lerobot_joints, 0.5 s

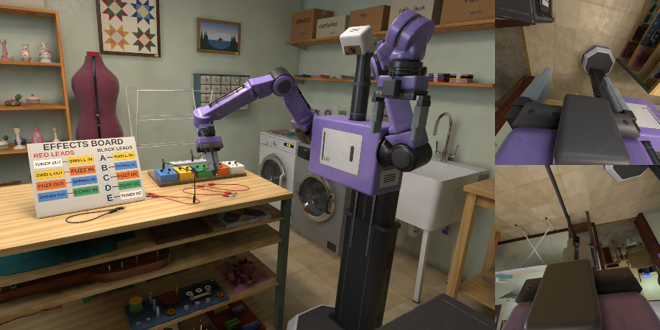R joints 142 -10 -26 92 83 -92 78, 537 -243 1070, 2 52 -85, -100 3 0, 11. L joints 170 -20 -47 93 59 -115 -6, 383 394 1304, 0 0 -100, 0 -100 0, 94. Torso joints 773. Base. Camera 1057 857 1413, -50 -82 -26, -86 51 3
{"right_j1.pos": 141.7, "right_j2.pos": -10.0, "right_j3.pos": -26.2, "right_j4.pos": 91.5, "right_j5.pos": 82.8, "right_j6.pos": -92.1, "right_j7.pos": 77.5, "right_grip.pos": 11, "left_j1.pos": 169.8, "left_j2.pos": -19.8, "left_j3.pos": -46.7, "left_j4.pos": 93.0, "left_j5.pos": 59.4, "left_j6.pos": -115.5, "left_j7.pos": -6.3, "left_grip.pos": 100, "t1.pos": 773.3, "forward.pos": 0.0, "left.pos": 0.0, "turn_left.pos": 0.0}

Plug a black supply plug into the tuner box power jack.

{"right_j1.pos": 142.2, "right_j2.pos": -11.5, "right_j3.pos": -23.3, "right_j4.pos": 93.1, "right_j5.pos": 84.1, "right_j6.pos": -89.7, "right_j7.pos": 77.3, "right_grip.pos": 0, "left_j1.pos": 169.7, "left_j2.pos": -19.7, "left_j3.pos": -46.7, "left_j4.pos": 93.0, "left_j5.pos": 59.4, "left_j6.pos": -115.4, "left_j7.pos": -6.3, "left_grip.pos": 100, "t1.pos": 773.3, "forward.pos": -0.1, "left.pos": 0.0, "turn_left.pos": 0.0}
